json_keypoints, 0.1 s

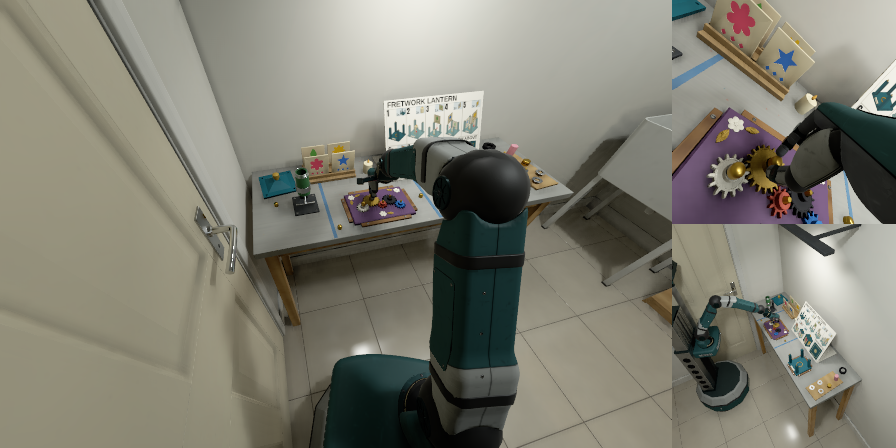R 671 139 50, 0 0 -100, 98 20 0, 7, tips 15 31 124, 16 62 125, 7 45 63. Base. Head 8 49. Camera 17 183 622, 65 9 -75, 13 -99 0
{"arm": {"points": [671.1, 139.5, 170.1, 657.6, 136.7, 50.1, 684.1, 142.1, 50.1], "thumb": [14.9, 31.4, 123.9], "index": [15.7, 62.4, 125.0], "middle": [6.5, 44.6, 62.9]}, "base": [0.0, 0.0, 0.000], "head": [0.133, 0.855]}

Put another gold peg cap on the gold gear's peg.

{"arm": {"points": [671.1, 139.0, 171.6, 657.0, 136.1, 51.6, 684.8, 141.7, 51.5], "thumb": [15.0, 29.7, 123.9], "index": [15.7, 62.6, 124.9], "middle": [6.5, 44.6, 64.4]}}
